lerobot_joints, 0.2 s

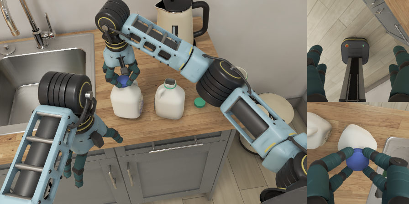R joints 92 29 -59 50 -111 114 145, 606 -289 178, 3 -1 -100, 61 80 1, 13, tips 20 -14 130, 19 15 130, -19 16 130, -19 -17 131. L joints 114 2 -89 64 -69 102 -25, 473 -39 222, 0 0 -100, 0 -100 0, 112, tips 19 66 131, 19 -66 131, -19 -66 131, -19 66 131. Torso joints 678. Camera 171 104 782, 39 -48 -78, -80 -59 -4
{"right_j1.pos": 92.1, "right_j2.pos": 28.5, "right_j3.pos": -59.0, "right_j4.pos": 50.5, "right_j5.pos": -111.4, "right_j6.pos": 113.7, "right_j7.pos": 144.6, "right_grip.pos": 11, "right_thumb_x.pos": 20.0, "right_thumb_y.pos": -14.0, "right_thumb_z.pos": 129.7, "right_index_x.pos": 18.6, "right_index_y.pos": 14.8, "right_index_z.pos": 130.3, "right_middle_x.pos": -18.6, "right_middle_y.pos": 16.0, "right_middle_z.pos": 130.3, "right_ring_x.pos": -18.6, "right_ring_y.pos": -16.7, "right_ring_z.pos": 130.6, "left_j1.pos": 114.4, "left_j2.pos": 2.1, "left_j3.pos": -88.6, "left_j4.pos": 64.5, "left_j5.pos": -68.7, "left_j6.pos": 102.2, "left_j7.pos": -25.0, "left_grip.pos": 100, "left_thumb_x.pos": 18.6, "left_thumb_y.pos": 66.1, "left_thumb_z.pos": 131.0, "left_index_x.pos": 18.6, "left_index_y.pos": -66.1, "left_index_z.pos": 131.0, "left_middle_x.pos": -18.6, "left_middle_y.pos": -66.1, "left_middle_z.pos": 131.0, "left_ring_x.pos": -18.6, "left_ring_y.pos": 66.2, "left_ring_z.pos": 131.0, "t1.pos": 677.6}

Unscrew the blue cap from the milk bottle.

{"right_j1.pos": 90.9, "right_j2.pos": 31.2, "right_j3.pos": -61.9, "right_j4.pos": 56.1, "right_j5.pos": -106.7, "right_j6.pos": 112.2, "right_j7.pos": 142.3, "right_grip.pos": 0, "right_thumb_x.pos": 18.6, "right_thumb_y.pos": 2.6, "right_thumb_z.pos": 122.0, "right_index_x.pos": 18.6, "right_index_y.pos": -12.8, "right_index_z.pos": 115.3, "right_middle_x.pos": -18.6, "right_middle_y.pos": -13.5, "right_middle_z.pos": 114.4, "right_ring_x.pos": -17.6, "right_ring_y.pos": 13.3, "right_ring_z.pos": 114.6, "left_j1.pos": 114.4, "left_j2.pos": 2.2, "left_j3.pos": -88.6, "left_j4.pos": 64.6, "left_j5.pos": -68.7, "left_j6.pos": 102.2, "left_j7.pos": -24.9, "left_grip.pos": 100, "left_thumb_x.pos": 18.6, "left_thumb_y.pos": 66.1, "left_thumb_z.pos": 131.0, "left_index_x.pos": 18.6, "left_index_y.pos": -66.1, "left_index_z.pos": 131.0, "left_middle_x.pos": -18.6, "left_middle_y.pos": -66.1, "left_middle_z.pos": 131.0, "left_ring_x.pos": -18.6, "left_ring_y.pos": 66.2, "left_ring_z.pos": 131.0, "t1.pos": 677.7}
